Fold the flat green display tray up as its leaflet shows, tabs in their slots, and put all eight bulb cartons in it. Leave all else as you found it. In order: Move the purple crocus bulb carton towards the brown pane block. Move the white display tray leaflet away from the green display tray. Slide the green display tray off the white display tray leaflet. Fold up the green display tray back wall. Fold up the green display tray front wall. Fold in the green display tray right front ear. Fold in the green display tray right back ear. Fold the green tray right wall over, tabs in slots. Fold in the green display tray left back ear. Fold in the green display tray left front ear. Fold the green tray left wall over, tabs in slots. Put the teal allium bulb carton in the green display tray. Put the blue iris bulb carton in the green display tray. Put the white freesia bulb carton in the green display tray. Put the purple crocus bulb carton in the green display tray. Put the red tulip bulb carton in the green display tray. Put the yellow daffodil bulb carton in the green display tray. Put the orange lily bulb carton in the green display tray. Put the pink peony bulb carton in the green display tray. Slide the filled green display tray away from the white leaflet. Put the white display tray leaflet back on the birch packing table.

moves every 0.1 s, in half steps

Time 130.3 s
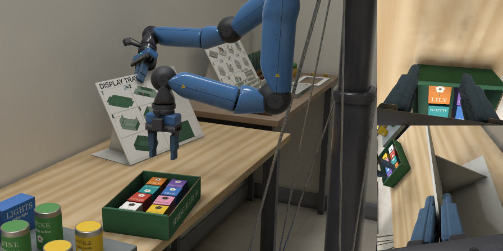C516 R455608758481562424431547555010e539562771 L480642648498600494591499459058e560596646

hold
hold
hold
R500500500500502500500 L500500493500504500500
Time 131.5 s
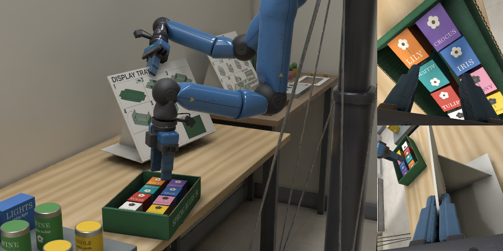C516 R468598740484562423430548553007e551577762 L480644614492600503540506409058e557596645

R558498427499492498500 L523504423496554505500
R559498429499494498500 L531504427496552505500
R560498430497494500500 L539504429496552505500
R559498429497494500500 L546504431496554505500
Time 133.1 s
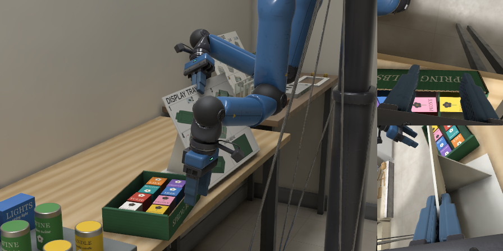C516 R507604693494562422424548544007e586595743 L502646581487599508453500412058e556596642

hold
hold
L502498499
hold
R501498502
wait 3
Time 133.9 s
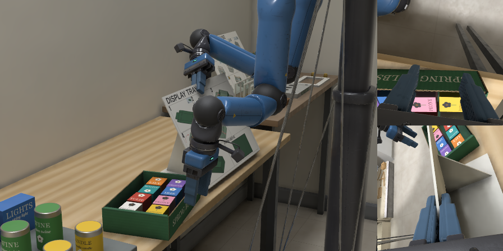C516 R507604694494562422424548544007e586595743 L502646581487599507453500412058e556596642

R502502499497498500500 L495542504
R502508499 L489580508498500501500
R500512500 L479568515
R500512500 L467534519
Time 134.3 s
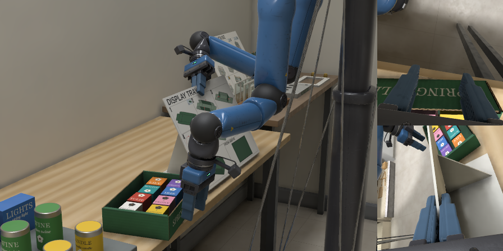C516 R507605693495561421424548542007e586595743 L500658582487599507453500412058e556596642

R501512502500498500500 L464512519
R501512502500498503500 L470502517
R501508502500498503500 L471500519
L470500517
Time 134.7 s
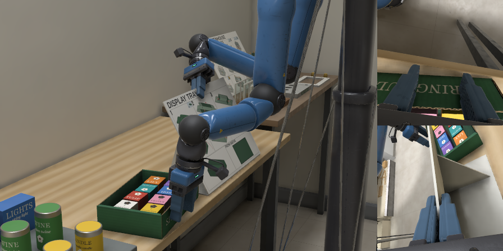C516 R507607694496561421423549542007e586595743 L493659586487599507453500412058e554596641

L470500517
R502502499 L473498515
L484498509
L494498502
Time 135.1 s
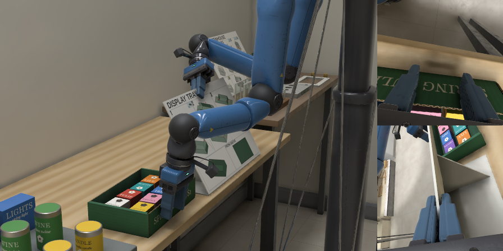C516 R507607694496561421423549541007e586595743 L487659589487599507453500412058e553596640

hold
hold
R500502500500500503540 L527482483
R500502500500500503540 L554464465
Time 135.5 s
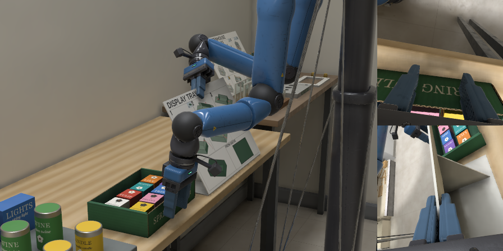C516 R507607694496561421423549541008e586595743 L491657586486599507453499412058e553596641

R501500502501500504540 L557452460
R501500502500500503540 L547448463
R501498502500500500532 L538448464
R497494502 L537448465
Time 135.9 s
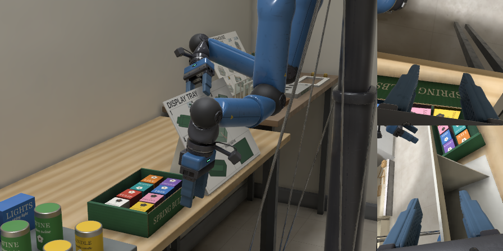C516 R507607694496562421423548542060e586595743 L501645578486599507453499412058e554596640

R486468508497502502500 L537446465
R472440516494504505500 L532450466
R461432519494504505500 L519470479
R455438521495502504500
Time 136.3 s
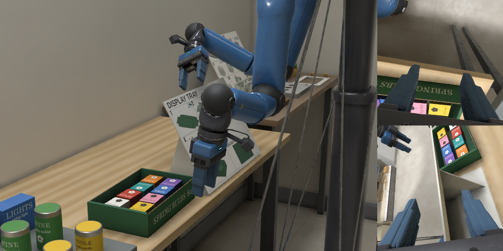C516 R501595697492558419422547542060e580593744 L507637573486599507453500412058e553596637

R441448524 L500498500
R425460530
R417466532
R421470531
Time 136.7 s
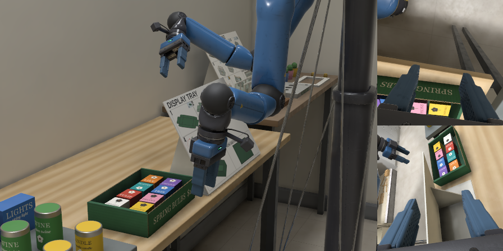C516 R484586704492557419422547541060e564587746 L507637573486599507453500412058e553596637

R453480520500502500500
R485494506
hold
hold
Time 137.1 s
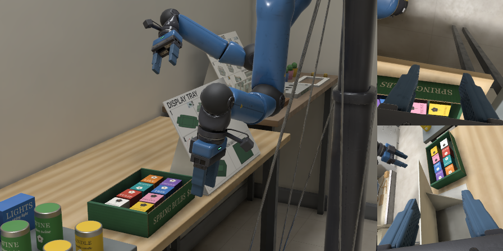C516 R480585705491557419422547542060e558584747 L507637573486599507453500412058e553596637

hold
hold
L498502501
R500502500 L497502500
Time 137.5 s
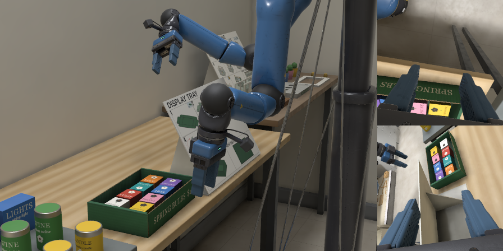C516 R480585705491558419422547542060e558584747 L507637573487599507453500412058e553596637

hold
hold
hold
hold
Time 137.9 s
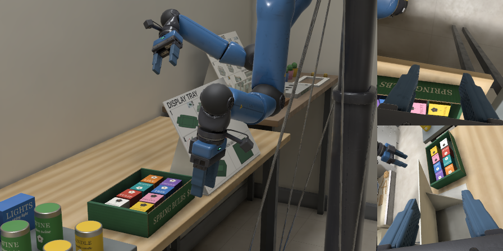C516 R480585705491558419422547542060e558584747 L506637573486599507453500412058e553596637

hold
hold
hold
hold
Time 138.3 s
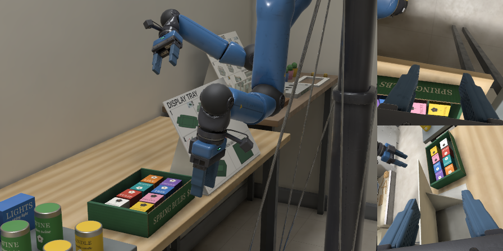C516 R480585705491558419422547542060e558584747 L506637573487599507453500412058e553596637

hold
hold
hold
hold
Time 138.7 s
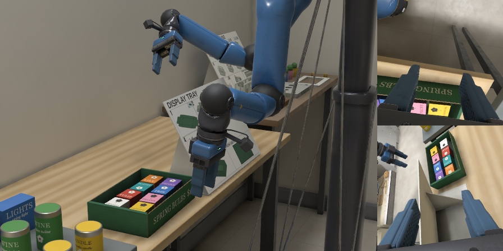C516 R480585705491558419422547542060e558584747 L506637573486599507453500412058e553596637

done
